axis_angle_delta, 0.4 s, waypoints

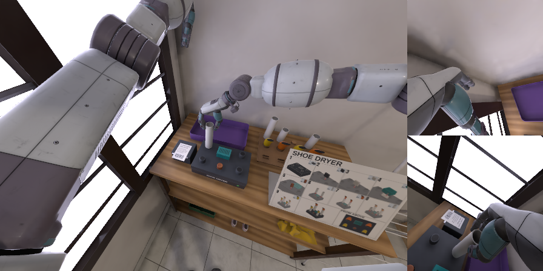R 650 -62 241, 0 0 -100, 41 91 0, 33, tips 21 31 153, 34 83 154, 8 84 154. L 924 47 549, -26 22 -94, -96 -4 26, 119, tips 21 14 152, 30 -130 154, 6 -130 154. Base. Camera 133 -4 711, 69 -3 -72, -5 -100 0

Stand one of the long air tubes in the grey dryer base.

right position: 0.0 0.0 -1.3; rotation: -0.42 -0.91 -0.01 0.1; gripper: 1.8; thumb: 0.2 2.0 -0.5; index: -0.1 -1.1 -0.3; middle: 0.0 -0.9 -0.3
left position: 0.0 0.0 0.0; thumb: 0.0 0.0 0.0
base: 0.0 0.0 0.0
